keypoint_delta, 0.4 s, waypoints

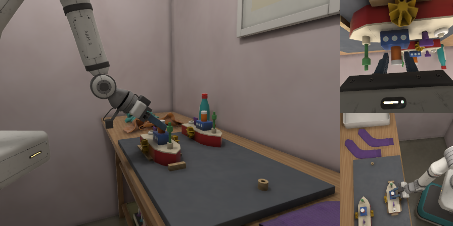R -34 164 708, 73 61 30, -38 0 92, 37. Camera 290, 0 17 99, 100 2 0

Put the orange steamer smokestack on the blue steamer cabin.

R486471494
